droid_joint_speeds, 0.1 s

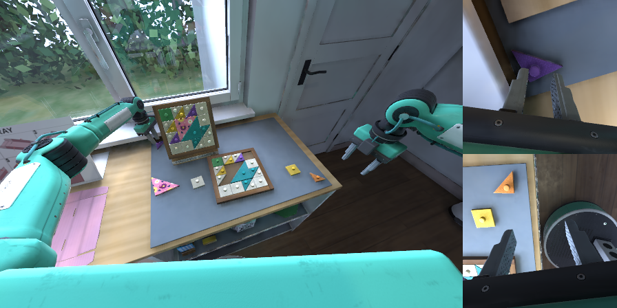R joints 97 84 -93 123 -87 94 105, 433 -431 993, -1 0 -100, -92 -40 1, 60. L joints 74 33 -79 42 87 -82 -94, 765 390 817, -3 -13 -99, -98 20 1, 28. Torso joints 614. Base. Head -2 49. Camera 134 -4 1402, 66 -2 -75, -4 -100 0

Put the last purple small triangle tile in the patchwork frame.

[0.00, 0.00, 0.00, 0.00, 0.00, 0.00, 0.00, 0.45, 0.00, -0.01, 0.00, -0.02, 0.00, -0.01, -0.01, 0.75, 0.000, 0.000, 0.000, 0.00, 0.00, 0.00]
